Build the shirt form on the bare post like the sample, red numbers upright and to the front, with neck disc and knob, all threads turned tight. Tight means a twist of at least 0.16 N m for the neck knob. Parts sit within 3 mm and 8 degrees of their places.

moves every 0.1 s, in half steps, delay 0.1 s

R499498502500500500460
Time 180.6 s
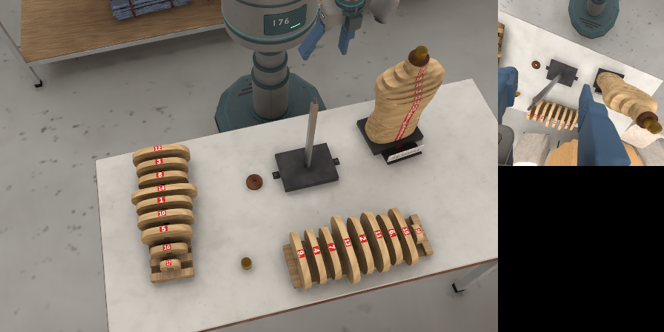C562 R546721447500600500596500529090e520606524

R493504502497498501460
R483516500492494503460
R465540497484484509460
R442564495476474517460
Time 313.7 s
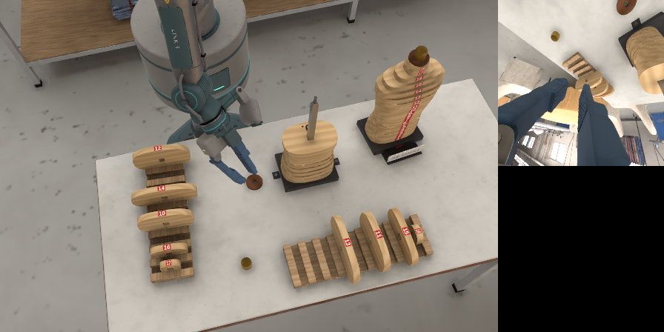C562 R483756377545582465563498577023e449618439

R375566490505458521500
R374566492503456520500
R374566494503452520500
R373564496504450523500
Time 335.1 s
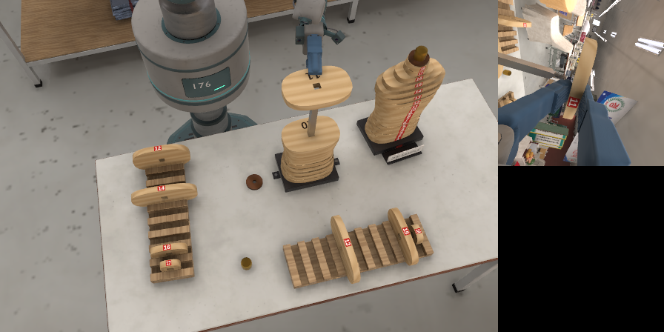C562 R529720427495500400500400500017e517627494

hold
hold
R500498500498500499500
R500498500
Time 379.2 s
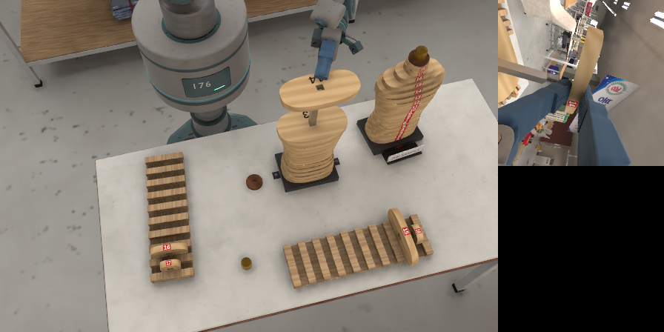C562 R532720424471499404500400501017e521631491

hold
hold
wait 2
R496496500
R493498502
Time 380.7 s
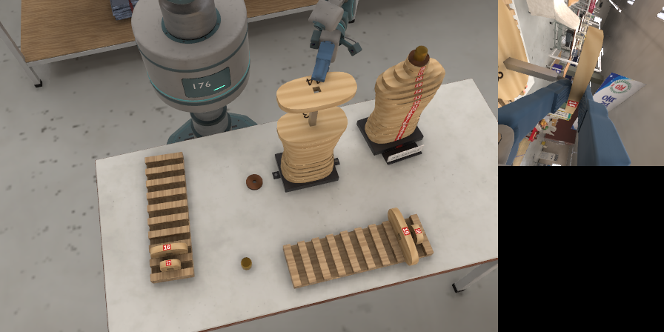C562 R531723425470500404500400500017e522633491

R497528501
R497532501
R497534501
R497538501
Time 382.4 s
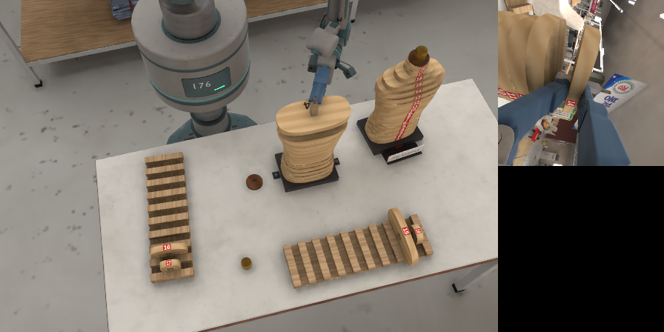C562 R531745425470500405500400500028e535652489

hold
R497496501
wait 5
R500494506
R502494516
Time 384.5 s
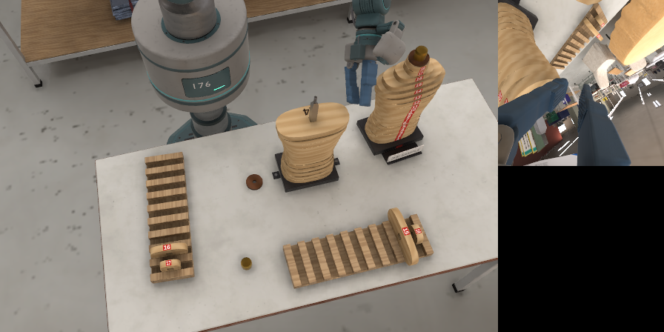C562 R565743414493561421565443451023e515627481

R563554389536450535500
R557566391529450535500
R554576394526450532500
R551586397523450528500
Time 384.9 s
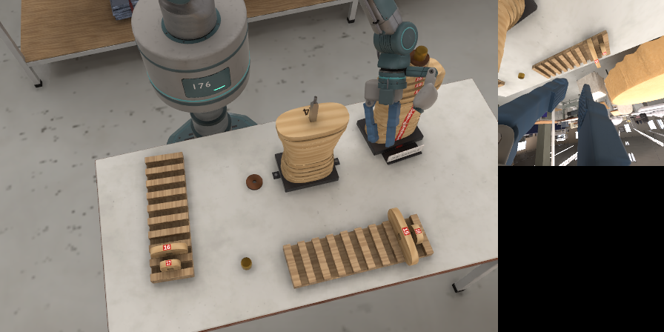C562 R578756391500576436591473468023e519638464

R548594405518450526500
R547602411515450523500
R546606419512450520500
R542606426511452517500
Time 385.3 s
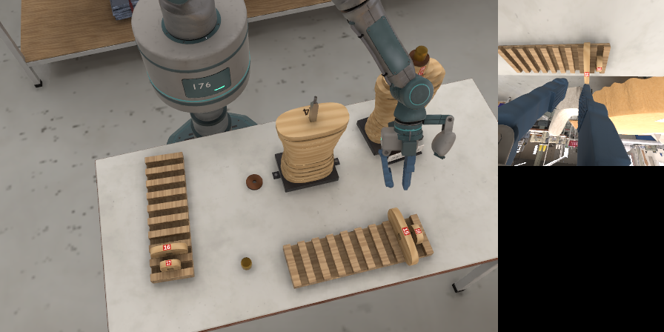C562 R588776372506584446600493500023e524660448

R531592441508460514500
R522568461503472508500
R512540481501484503500
R502516494
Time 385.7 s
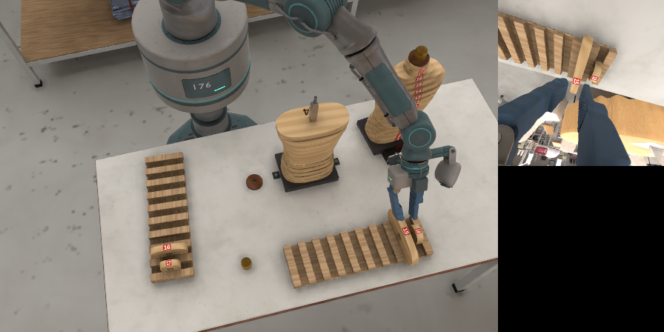C562 R594791362510587451598501522023e526678441

hold
R495500502
hold
hold
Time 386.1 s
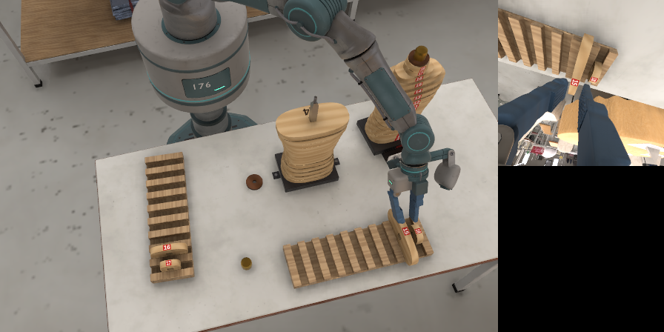C562 R594792362511586451598500522023e526679441

R496500500
R496504500
R496512499
R497518497
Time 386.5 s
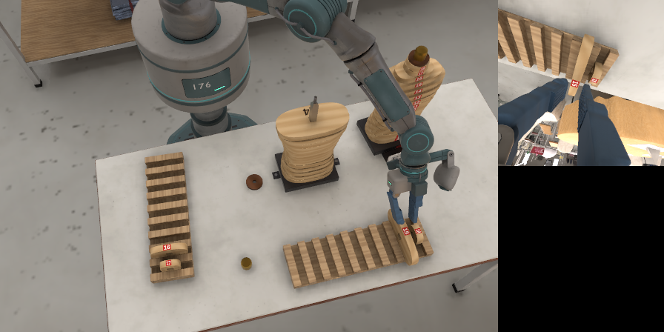C562 R594793362511587451598500522023e526680440

R498524493
R499528491
R498536493
R501534492
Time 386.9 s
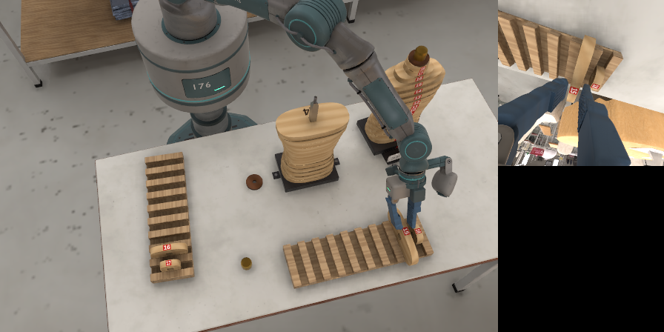C562 R594800360511587451598500522023e526687439

R500528494
R499518497
R498506499
hold
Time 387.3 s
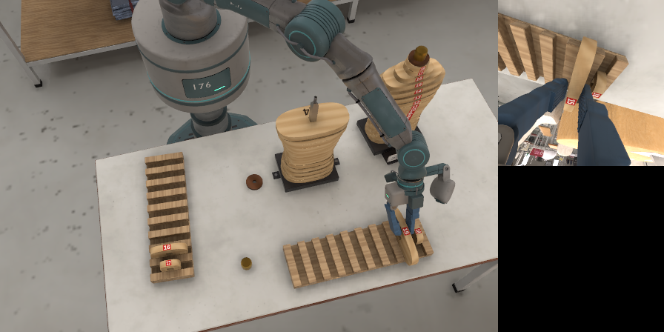C562 R594805359511587451598500522023e527693438

R497496501
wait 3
R497494503
hold
hold
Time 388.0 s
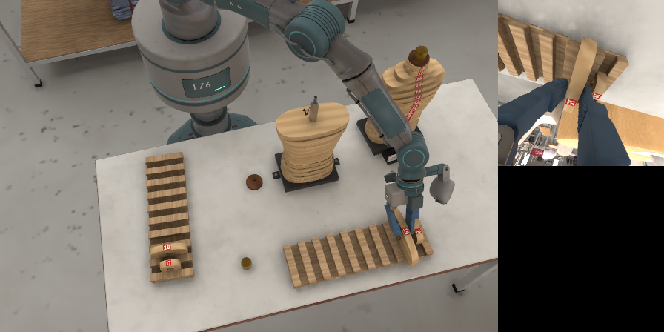C562 R594804359511586451598500522023e527693438

hold
R497496501500500500477
hold
R495496502
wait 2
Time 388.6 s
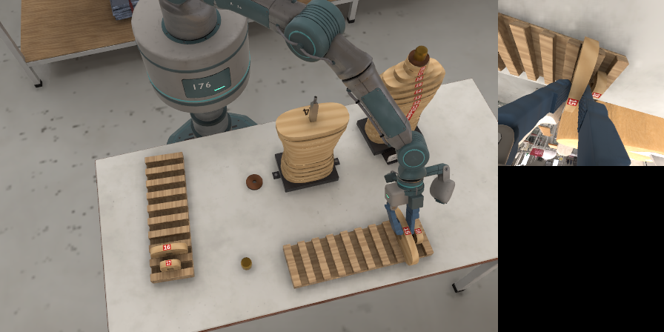C562 R594805359511587451598500522018e527692438

hold
R497496501
hold
R496496500
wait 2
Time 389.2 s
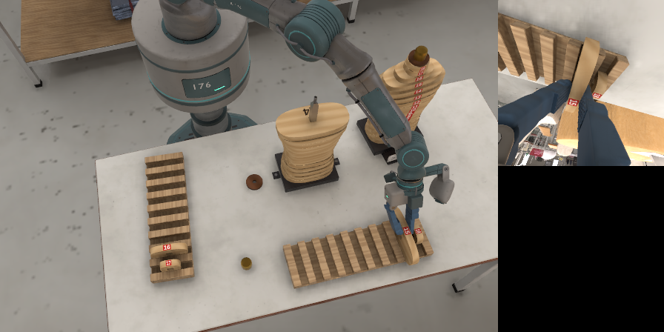C562 R594805358511587451598500522017e526692438

R495496502
R495494502
R495488502
R497478503
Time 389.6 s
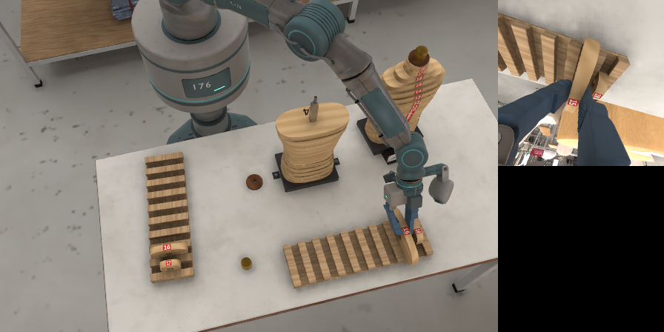C562 R594804358511587451598500522017e526691438

R497458503500502500500
R495440507498504499500
R489422517495514496500
R480412529490524494500
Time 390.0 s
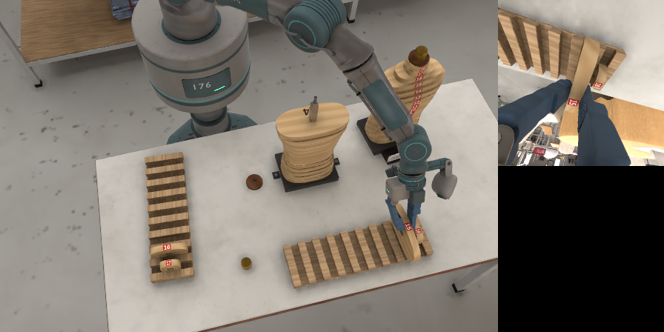C562 R593794360510586449598499518017e526681440

R467396545482538491500
R456386558477546487500
R447380570473550481500
R441380574471550476500
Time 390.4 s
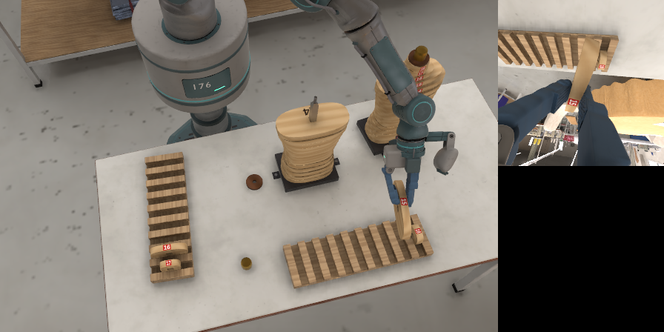C562 R585772371502577436599489489017e525658451

R438384577468548472500
R435386578465546469500
R430390580464544467500
R428392581460542465500
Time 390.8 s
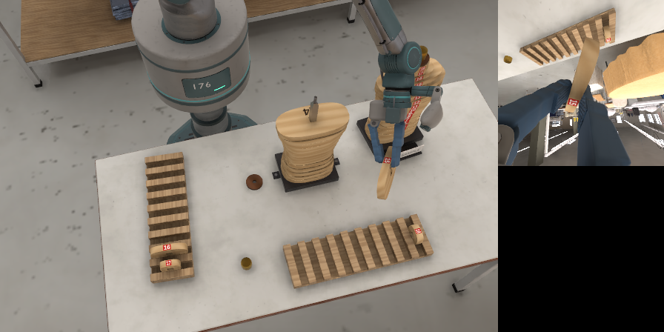C562 R573749387495561421586462465017e520638466

R423396582459540462500
R420402585456538459500
R415408585455536457500
R411414585452534453500
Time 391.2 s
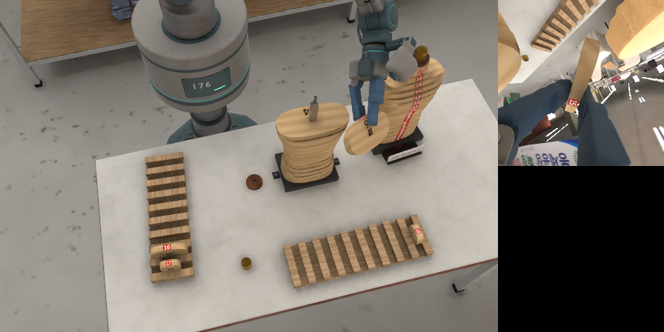C562 R557730405487538408560429462017e514627480

R406426581449534450500
R403442574447532449500
R408468559449528448500
R419490542453522450500
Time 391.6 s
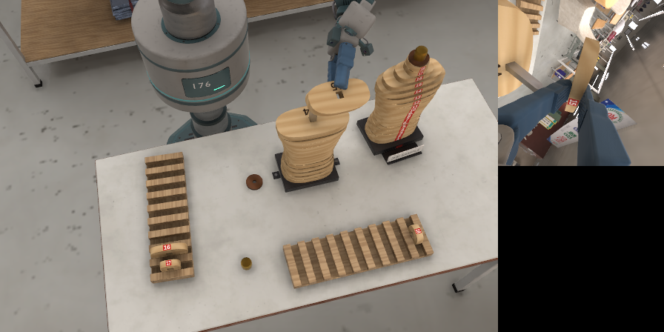C562 R539718420477512403522404483017e514625489

R439504524466516461500
R460510510478510474500
R477508504489506485500
hold
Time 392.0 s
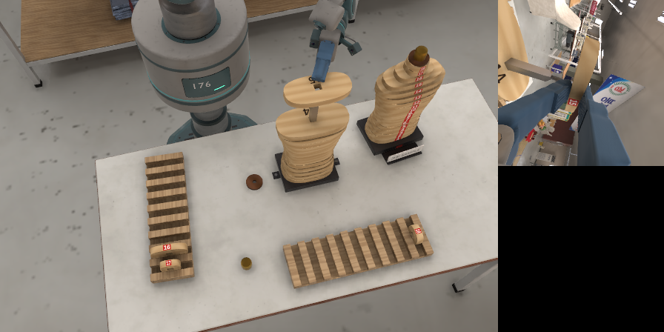C562 R530720422471500404500400500017e520630490

hold
hold
R499498502
R500502500
R500506500
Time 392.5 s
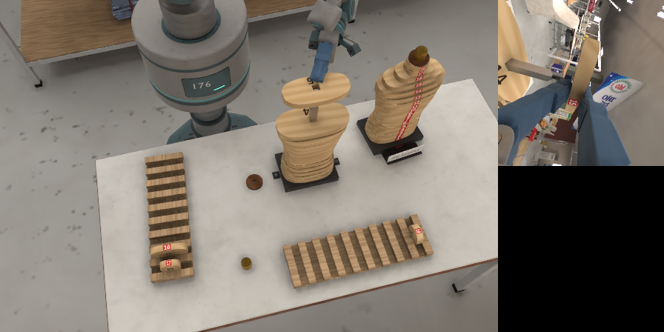C562 R530720423470500405500400500017e520631490

R498512499500498500500
R497518501
R497524501
R499528502
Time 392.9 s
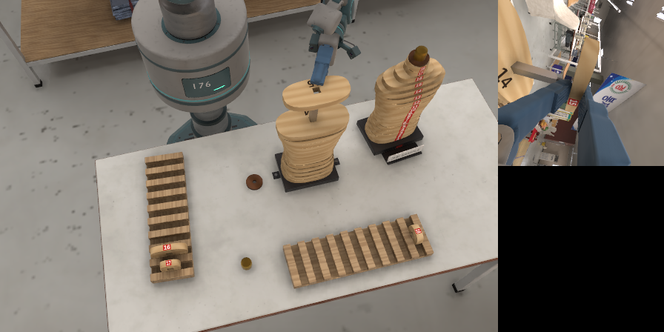C562 R530724422471500404500400500017e523634489

R497530501
R497532501
R497532501
R497534501
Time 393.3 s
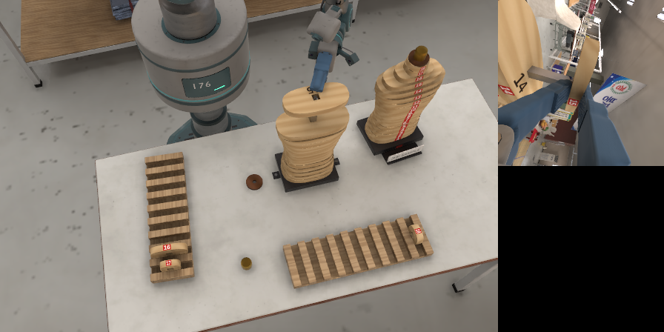C562 R530731422471500404500400500017e528640488

R497534501
R497530503500498500500
R497522503
R497514501
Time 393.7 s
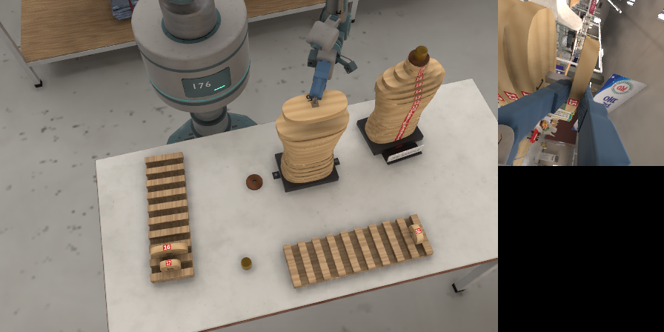C562 R530738422471500404500400500017e532646488

R497508501
R497504501
hold
hold
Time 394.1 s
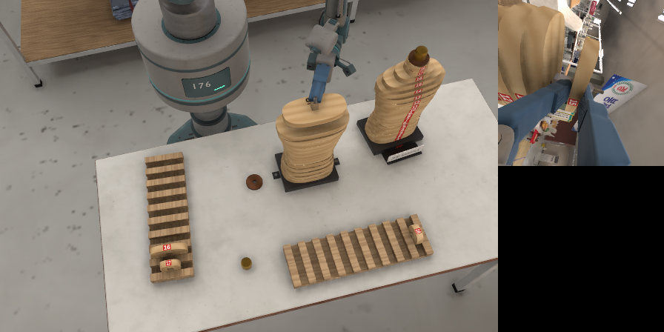C562 R530740422472500404500400500017e533647488

hold
R497496501500500500510
R497496501500500500506
hold
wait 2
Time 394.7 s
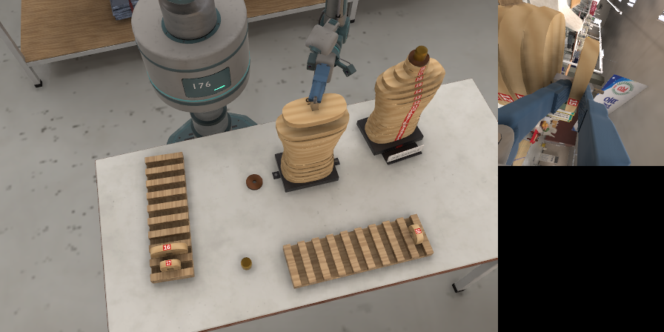C562 R530740422472500404500400500018e532647488

hold
hold
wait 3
R497498507
R494498515
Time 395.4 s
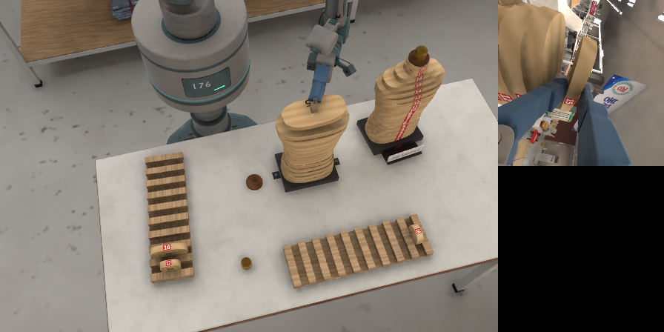C562 R530740423472500404500400500024e532647488

R488496530499500502500
R483492545503500503500
R475480542512500513500
R463464522527498530500
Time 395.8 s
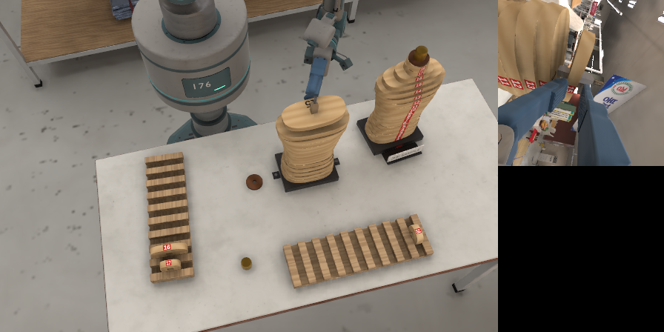C562 R528739430472502404504400497023e531644494

R454456493541496544500
R449458471551494550500
R451468455555492552500
R451480444558488550500
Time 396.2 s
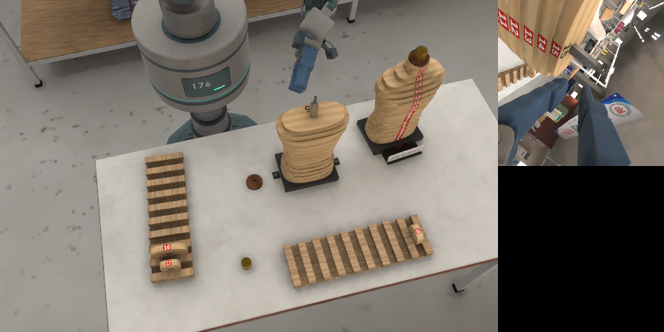C562 R518731425472525407537414466023e513623490

R453496434559480547500
R453508428560474545500
R451518423556468543500
R450528420555462541500
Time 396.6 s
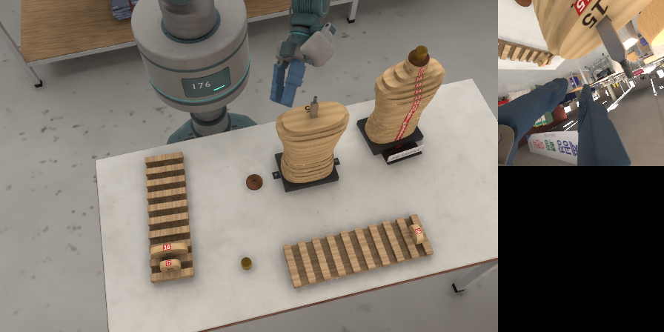C562 R509733410474553419569451446023e492611479

R446540419552456537500
R444546418548450536500
R439554420547446533500
R435558423545442528500
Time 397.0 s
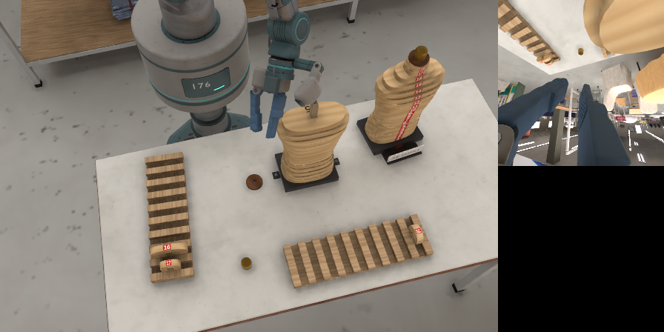C562 R497742393482573434593490464023e480610466

R430562426542438525500
R427564429537434521500
R424568432535430516500
R420570435532428512500
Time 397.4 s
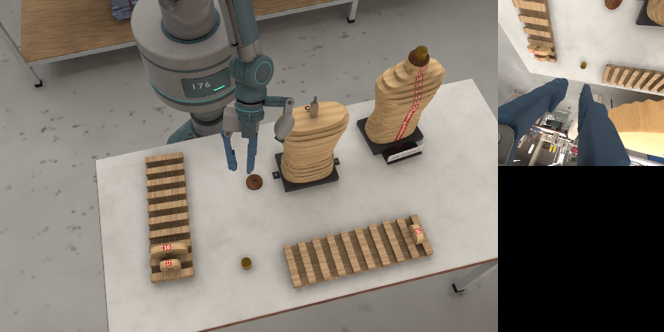C562 R483756377496588452599510510023e468615449

R417570442527428508500
R418568447521430506500
R417564455518430503500
R417562459514430501500
